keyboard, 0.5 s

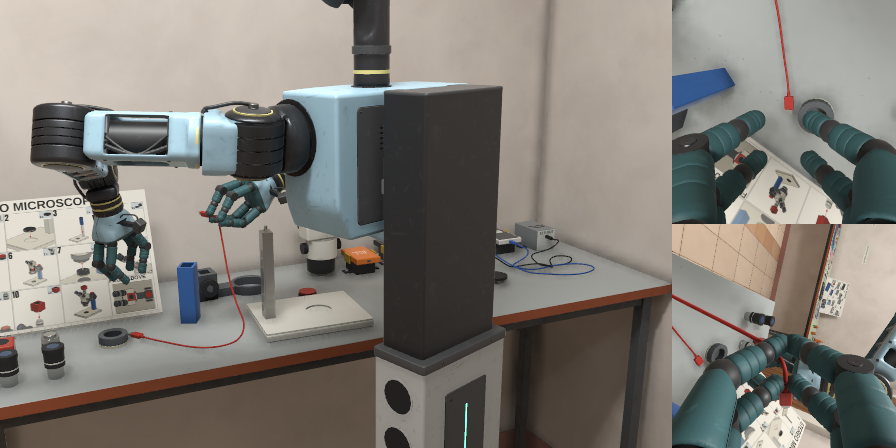R -236 339 1365, -71 40 -59, -23 -91 -34, 0, tips 19 -3 132, 19 8 132, -19 9 131, -19 -7 131. L -430 450 1370, 13 98 17, -54 21 -82, 28, tips 19 22 131, 19 -22 131, -19 -22 131, -19 22 131. Base. Camera 607, 0 25 97, 100 1 0

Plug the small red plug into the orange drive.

R> d16 r6 w4 L> d24 f75 w15 k10 q1 j2 x1
